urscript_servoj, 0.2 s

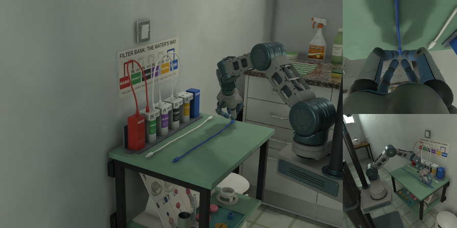R joints -94 98 44 80 32 32 3, 568 -29 55, 27 -47 -84, 80 -38 46, 15, tips 0 -17 158, 18 0 158, 0 17 157, -18 0 157. Torso joints 528. Camera -655 1367 719, 72 -61 -34, -64 -76 1
servoj([-1.6457, 1.7179, 0.7715, 1.4030, 0.5537, 0.5520, 0.0502])
rq_move(232)
set_thumb([0.000, -0.017, 0.158])
set_index([0.018, 0.000, 0.158])
set_middle([0.000, 0.017, 0.157])
set_ring([-0.018, 0.000, 0.157])
set_torso([0.528])

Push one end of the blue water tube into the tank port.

servoj([-1.6148, 1.7147, 0.8214, 1.3947, 0.5251, 0.5062, 0.0603])
rq_move(255)
set_thumb([0.000, -0.010, 0.154])
set_index([0.006, 0.000, 0.152])
set_middle([0.000, 0.005, 0.151])
set_ring([-0.007, 0.000, 0.151])
